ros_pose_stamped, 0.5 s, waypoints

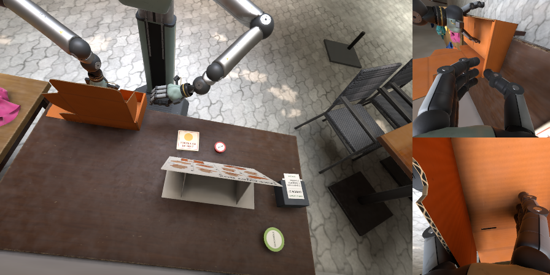R 458 -135 12, 7 0 -100, 100 3 7, 126, tips 0 -75 144, 23 74 147, 0 74 147, -23 74 147. L 503 142 148, 14 -84 -52, -9 51 -85, 8, tips 0 13 145, 23 -12 146, 0 -12 146, -23 -13 147. Base. Camera 1052 326 883, -48 9 -87, -12 98 16
right_pose: {position: {x: 0.4583, y: -0.1354, z: 0.0121}, orientation: {x: 0.697, y: 0.716, z: 0.022, w: 0.025}}
right_gripper: {position: 0.1261}
right_thumb: {thumb_x: 0.0000, thumb_y: -0.0754, thumb_z: 0.1442}
right_index: {index_x: 0.0230, index_y: 0.0741, index_z: 0.1465}
right_middle: {middle_x: 0.0000, middle_y: 0.0743, middle_z: 0.1468}
right_ring: {ring_x: -0.0230, ring_y: 0.0740, ring_z: 0.1465}
left_pose: {position: {x: 0.5028, y: 0.1420, z: 0.1485}, orientation: {x: -0.072, y: 0.869, z: -0.488, w: 0.040}}
left_gripper: {position: 0.0076}
left_thumb: {thumb_x: 0.0000, thumb_y: 0.0134, thumb_z: 0.1449}
left_index: {index_x: 0.0230, index_y: -0.0116, index_z: 0.1462}
left_middle: {middle_x: 0.0000, middle_y: -0.0119, middle_z: 0.1461}
left_ring: {ring_x: -0.0230, ring_y: -0.0127, ring_z: 0.1470}
base: {forward: 0.0000, left: 0.0000, turn_left: 0.000}

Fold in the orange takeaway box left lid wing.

right_pose: {position: {x: 0.4509, y: -0.1377, z: 0.0605}, orientation: {x: 0.563, y: 0.826, z: -0.030, w: -0.018}}
right_gripper: {position: 0.1260}
right_thumb: {thumb_x: 0.0000, thumb_y: -0.0755, thumb_z: 0.1451}
right_index: {index_x: 0.0230, index_y: 0.0706, index_z: 0.1485}
right_middle: {middle_x: 0.0000, middle_y: 0.0691, middle_z: 0.1489}
right_ring: {ring_x: -0.0230, ring_y: 0.0701, ring_z: 0.1487}
left_pose: {position: {x: 0.4858, y: 0.1304, z: 0.1474}, orientation: {x: -0.077, y: 0.899, z: -0.428, w: 0.046}}
left_gripper: {position: 0.0342}
left_thumb: {thumb_x: 0.0000, thumb_y: 0.0282, thumb_z: 0.1449}
left_index: {index_x: 0.0230, index_y: -0.0258, index_z: 0.1472}
left_middle: {middle_x: 0.0000, middle_y: -0.0260, middle_z: 0.1470}
left_ring: {ring_x: -0.0230, ring_y: -0.0258, ring_z: 0.1471}
